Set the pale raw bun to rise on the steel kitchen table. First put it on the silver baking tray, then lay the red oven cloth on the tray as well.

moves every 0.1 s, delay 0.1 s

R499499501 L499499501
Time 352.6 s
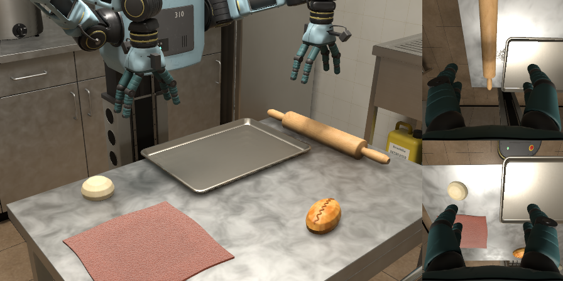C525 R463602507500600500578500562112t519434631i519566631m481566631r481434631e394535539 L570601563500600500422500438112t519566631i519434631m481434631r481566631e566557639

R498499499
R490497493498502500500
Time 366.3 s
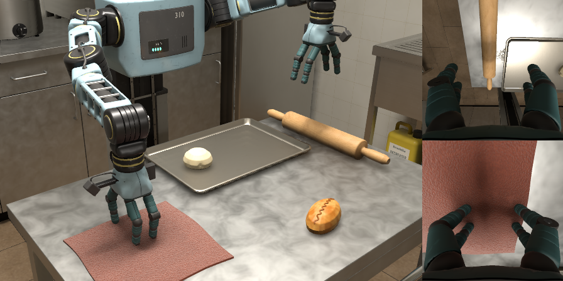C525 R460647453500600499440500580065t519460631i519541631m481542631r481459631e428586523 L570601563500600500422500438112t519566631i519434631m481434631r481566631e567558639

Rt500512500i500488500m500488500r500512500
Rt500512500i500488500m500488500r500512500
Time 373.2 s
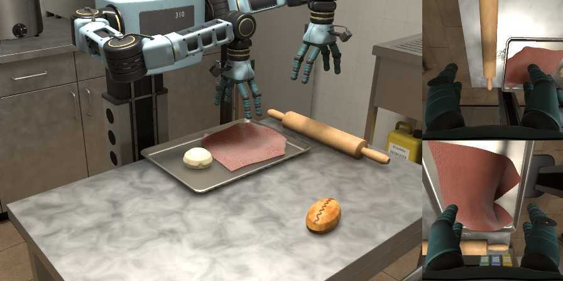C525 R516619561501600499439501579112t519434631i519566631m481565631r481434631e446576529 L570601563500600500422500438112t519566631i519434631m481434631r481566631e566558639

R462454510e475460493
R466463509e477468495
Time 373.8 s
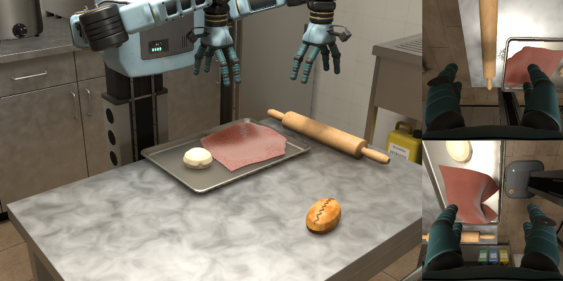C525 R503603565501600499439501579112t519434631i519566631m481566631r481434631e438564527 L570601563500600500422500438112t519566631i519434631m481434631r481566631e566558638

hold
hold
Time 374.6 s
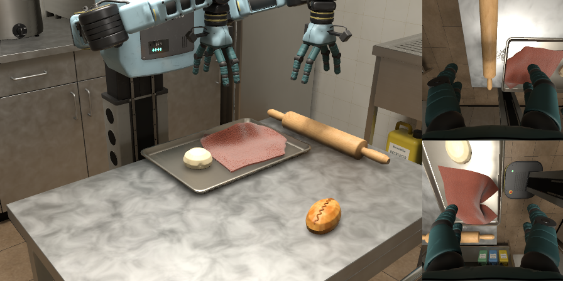C525 R503603565500600500439500579112t519434631i519566631m481566631r481434631e438563527 L570601563500600500422500438112t519566631i519434631m481434631r481566631e566558639

hold
hold
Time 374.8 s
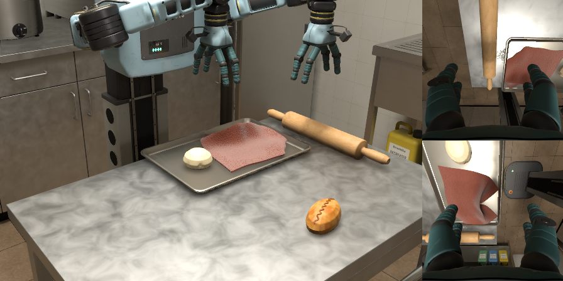C525 R503603565500600500439500579112t519434631i519566631m481566631r481434631e438563527 L570601563500600500422500438112t519566631i519434631m481434631r481566631e566558639

done
